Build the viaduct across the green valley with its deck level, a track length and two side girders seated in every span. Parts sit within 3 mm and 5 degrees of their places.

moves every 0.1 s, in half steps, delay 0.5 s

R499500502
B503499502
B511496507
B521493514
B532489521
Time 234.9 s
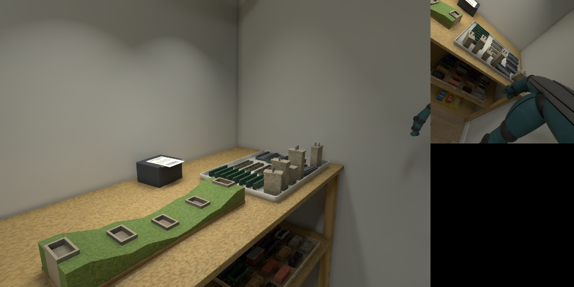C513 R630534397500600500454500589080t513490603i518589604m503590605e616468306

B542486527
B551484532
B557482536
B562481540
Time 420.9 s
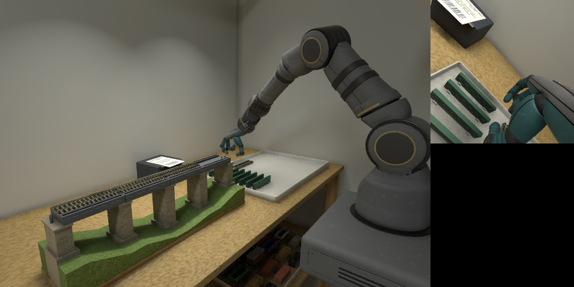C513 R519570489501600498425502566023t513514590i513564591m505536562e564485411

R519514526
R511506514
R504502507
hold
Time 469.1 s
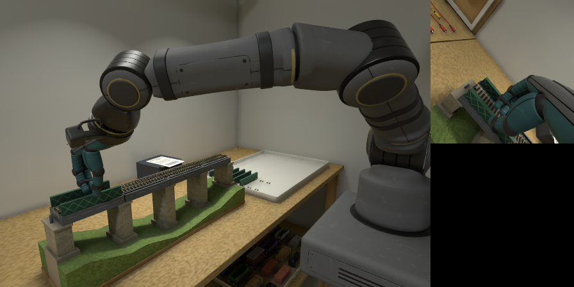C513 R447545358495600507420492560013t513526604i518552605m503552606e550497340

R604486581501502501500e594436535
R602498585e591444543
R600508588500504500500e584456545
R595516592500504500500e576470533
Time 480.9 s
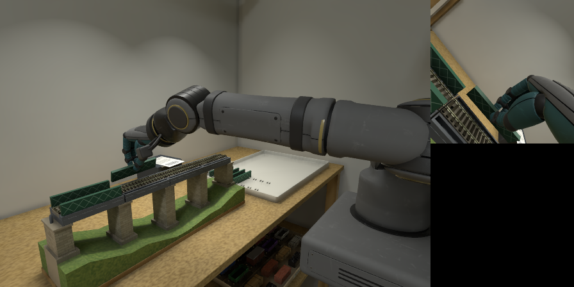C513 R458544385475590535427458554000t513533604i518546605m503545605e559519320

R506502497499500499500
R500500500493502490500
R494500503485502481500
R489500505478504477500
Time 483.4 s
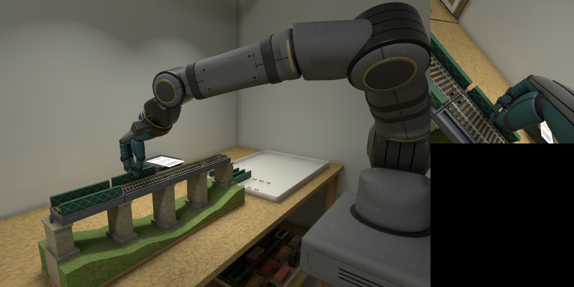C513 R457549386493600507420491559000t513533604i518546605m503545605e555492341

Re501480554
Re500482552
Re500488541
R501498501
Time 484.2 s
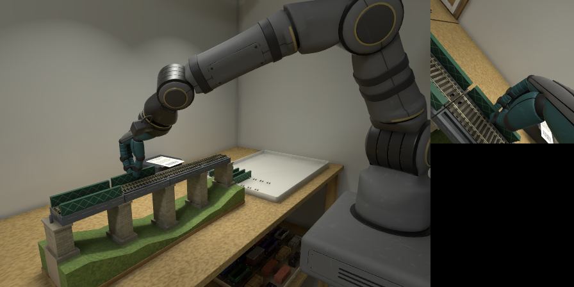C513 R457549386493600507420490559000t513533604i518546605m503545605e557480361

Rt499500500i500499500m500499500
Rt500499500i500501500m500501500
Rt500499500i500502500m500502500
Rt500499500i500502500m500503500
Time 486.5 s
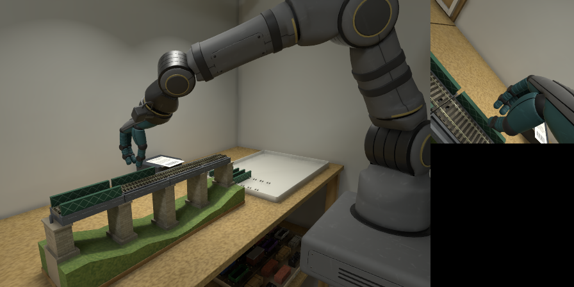C513 R457542389493600507420490559014t513526605i518553605m504553605e558478365

R571520607
R576524604499504501500
R582528598499504501500
R585532593
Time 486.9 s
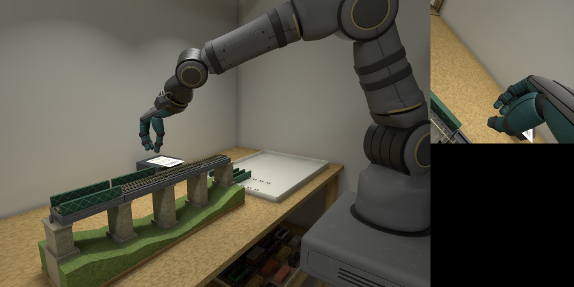C513 R465540408493600507421490560014t513526605i518553605m504553605e563474372

R587538589499504499500
R588540584
R590544580500504500500
R593548577500504500500
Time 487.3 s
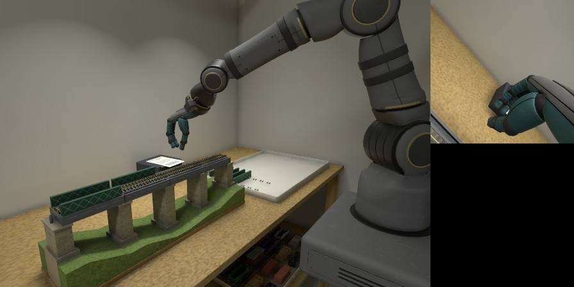C513 R478544427493600506422491562014t513526605i518553605m504553605e569472378

R591550573
R589552567
R583554562500502500500
R576556557
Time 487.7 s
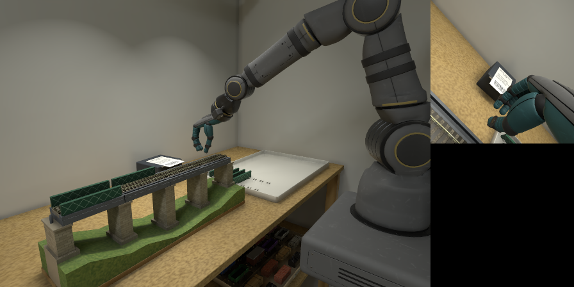C513 R494551443493600506423491564014t513526605i518553605m504553605e574470383

R569556553500502500500
R557552545
R546544537
R530534529
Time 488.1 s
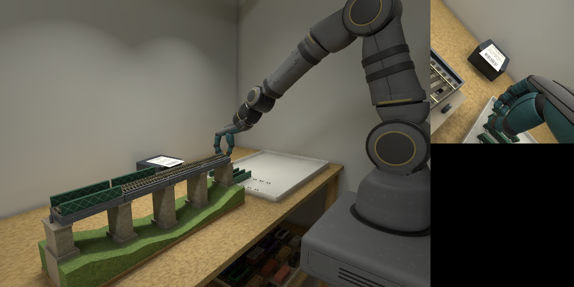C513 R510560455493600506424491565014t513526605i518553605m504553605e578470390

R519524520
R508514512
hold
hold
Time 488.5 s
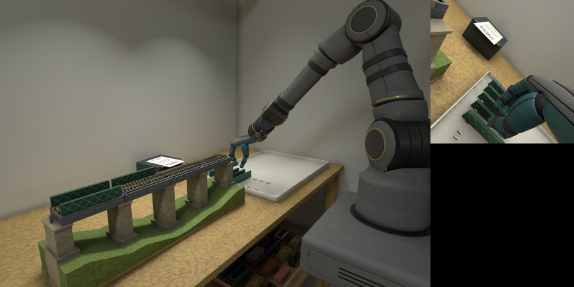C513 R522571464493600506425491566014t513526605i518553605m504553605e587474403

hold
hold
hold
R500500497
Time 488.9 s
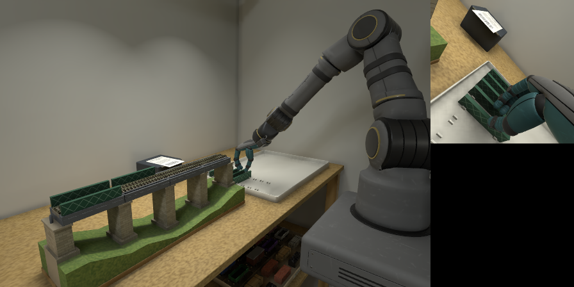C513 R526575467493600506425491566014t513526605i518553605m504553605e592477410

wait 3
R499506501
R499512501
R500518503
R500520503
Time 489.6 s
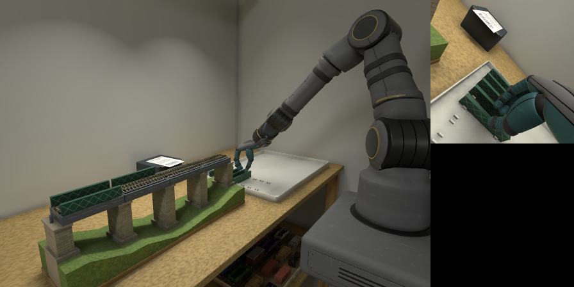C513 R526575467493600506425491566014t513526605i518553605m504553605e593477411

R500520503
R499516501e514516520
R500512500
R500508500
R500504500
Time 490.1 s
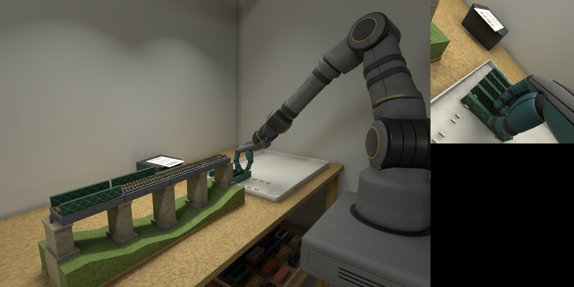C513 R525577467493600506425491566014t513526605i518553605m504553605e593479412

hold
hold
Rt500506500i500495500m500495500
hold
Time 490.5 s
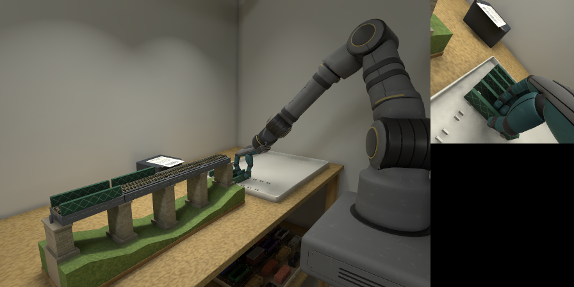C513 R525580467493600506425491566014t513526605i518553605m504553605e596481416

Rt500506500i500494500m500495500
Rt500506500i500494500m500495500
Rt500501500i500494500m499500500
Rt500505498i499497498m500500499
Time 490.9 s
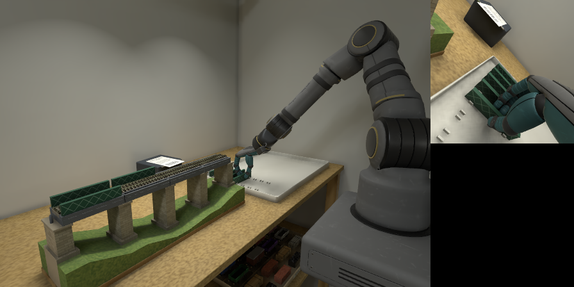C513 R525580467493600506425491566013t513526605i518553605m504552605e596482417

Rt501511496i499495497m500498499
Rt501516494i499493496m501496498
Ri499491496
Rm500495498e486494494
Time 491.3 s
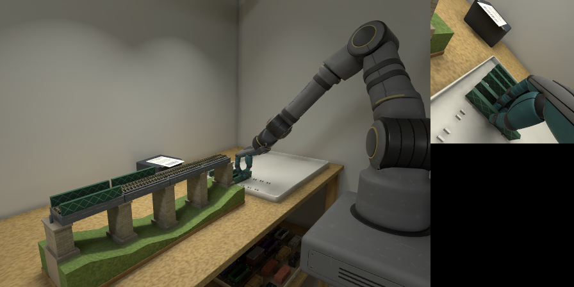C513 R525580467493600506425491566003t513531605i518547606m504547605e596482417

Re479490490
Re478490488
Re482492490
hold
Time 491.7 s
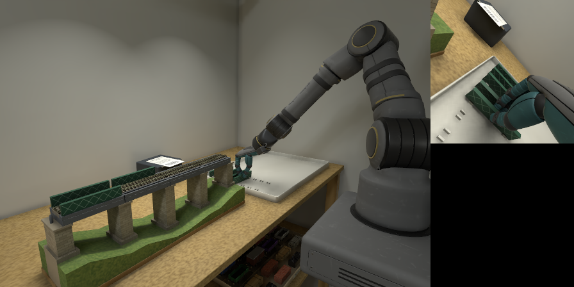C513 R525580467493600506425491566001t513533605i518546605m503547605e596482417

Re483494491
hold
Re480494491
hold
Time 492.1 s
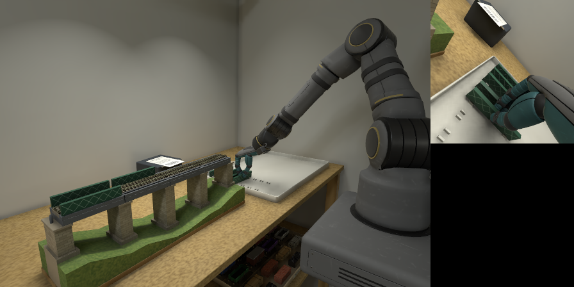C513 R525580467493600506425491566000t512533605i517546605m503546605e593480415

R500494500e486492488
R500478500
R496456498
R486436494501500501500
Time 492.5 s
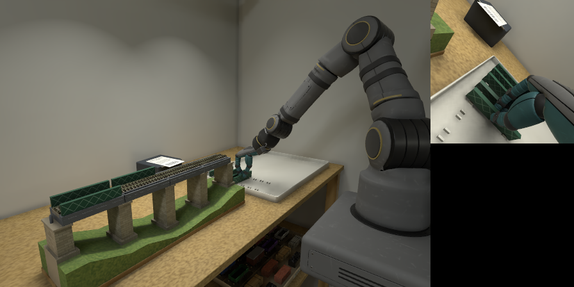C513 R525580467493600506425491566000t512533605i517546605m503546605e591479414

R471424484504500502500
R447418467506500503500
R429420451507500504500
R420428438508498506500
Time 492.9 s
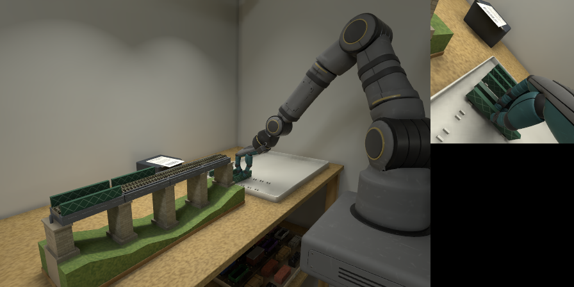C513 R525579467493600506425491566000t512533605i517546605m503546605e589478412

R421438434508498506500
R431448436508498506500
R441456440508500506500
R444462438508500506500
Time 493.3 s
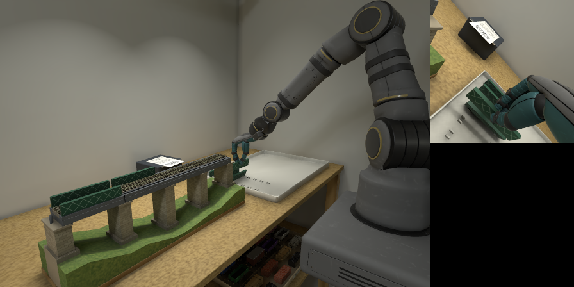C513 R521566464493599508425489566000t512533605i517546605m503546605e589473403

R440460425510500507500
R433456412511500509500
R431456401514500509500
R431460395514500509500
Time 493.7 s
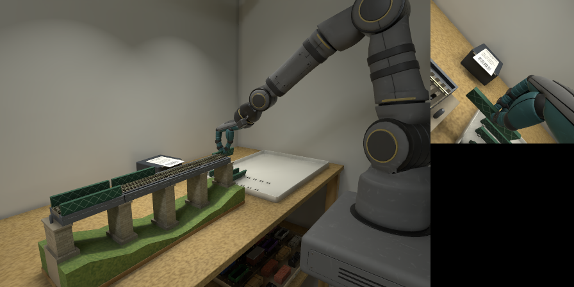C513 R507554453489599513425483564000t512533605i517546605m503546605e582469389

R436466389513498507500
R441470385511498509500
R447478383511498509500
R448484381510500507500
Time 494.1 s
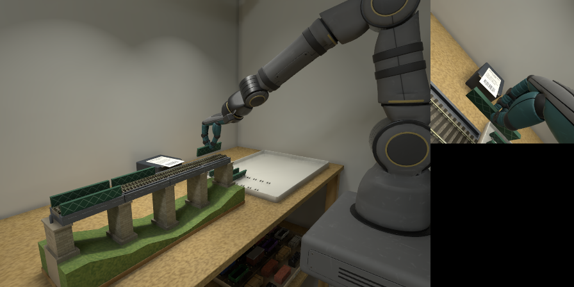C513 R496547440485597519426477563000t512533605i517546605m503546605e582468381

R452492380508500506500
R455498380508500506500
R461508386507498504500e449514493
R466516397506498503500
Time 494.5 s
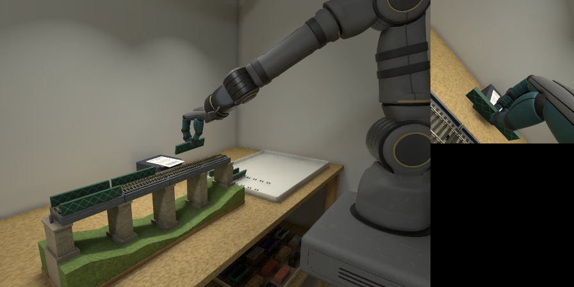C513 R483540420480594527427468560000t512533605i517546605m503546605e581468378

R470522419
R475526436
R480524456
R485520473
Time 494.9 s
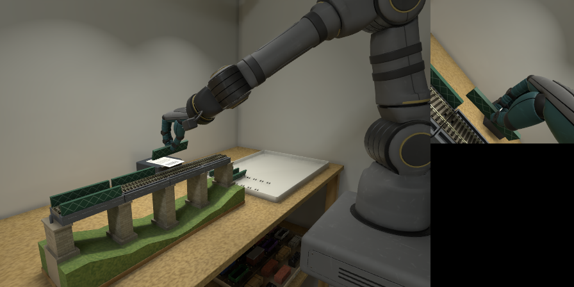C513 R474538398476591533429461558000t512533605i517546605m503546605e575469376

R493510487
hold
hold
hold
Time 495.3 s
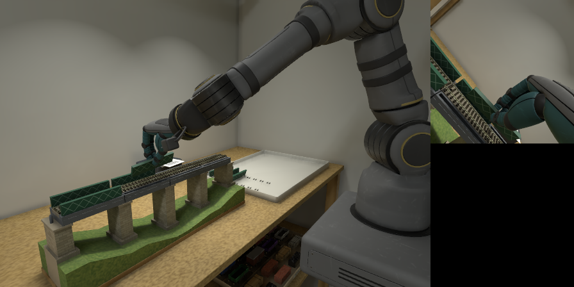C513 R468542381475590535429458556000t512533605i517546605m503546605e566473374

R500500503
hold
Rt502513495
Rt503513495i500493497
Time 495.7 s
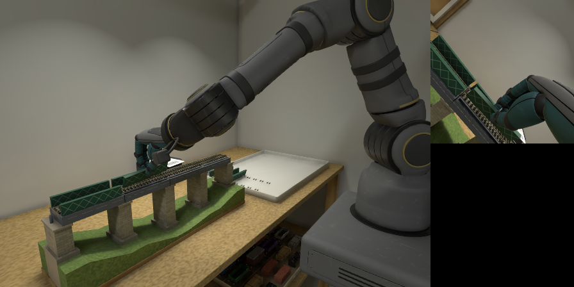C513 R466544377475590535429458556000t512533605i517546605m503546605e562474373

hold
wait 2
Rt501512495i499492497
hold
hold
